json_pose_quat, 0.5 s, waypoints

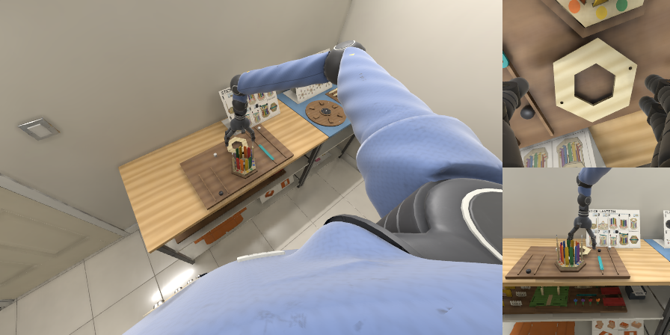R 863 -220 92, 1 6 -100, 13 99 6, 144, tips 0 -84 177, 15 83 178, -15 82 178. Base. Head -20 55. Camera 127 -30 896, 53 -19 -82, -34 -94 0
{"arm": {"position": [0.863, -0.220, 0.092], "rotation": [0.004, 0.063, 0.998, 0.028], "gripper": 0.144, "thumb": [0.000, -0.084, 0.177], "index": [0.015, 0.083, 0.178], "middle": [-0.015, 0.082, 0.178]}, "base": [0.000, 0.000, 0.000], "head": [-0.346, 0.962]}

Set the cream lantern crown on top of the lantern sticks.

{"arm": {"position": [0.878, -0.205, 0.071], "rotation": [0.002, 0.050, 0.999, 0.002], "index": [0.015, 0.082, 0.178], "middle": [-0.015, 0.083, 0.178]}, "head": [-0.344, 0.961]}
